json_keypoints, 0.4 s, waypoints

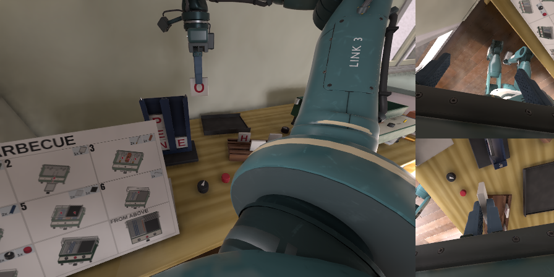R 400 -398 1089, -2 0 -100, 74 -68 -1, 8. L 309 288 1110, 0 1 -100, 0 -100 -1, 110. Base. Head -50 36. Camera 85 -67 1193, 52 -62 -59, -77 -64 0
{"right": {"points": [401.9, -398.5, 1208.6, 389.5, -388.5, 1088.8, 410.5, -407.8, 1088.4]}, "left": {"points": [308.5, 287.1, 1229.8, 309.0, 222.9, 1109.4, 308.8, 352.9, 1110.2]}, "base": [0.0, 0.0, 0.000], "head": [-0.873, 0.628]}

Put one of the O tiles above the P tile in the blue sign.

{"right": {"points": [524.9, -305.3, 1217.4, 516.2, -298.5, 1097.4, 531.9, -310.9, 1097.3]}, "left": {"points": [308.7, 287.1, 1229.8, 309.2, 222.8, 1109.4, 309.0, 352.8, 1110.2]}, "base": [-0.2, 0.1, 0.000], "head": [-0.871, 0.626]}
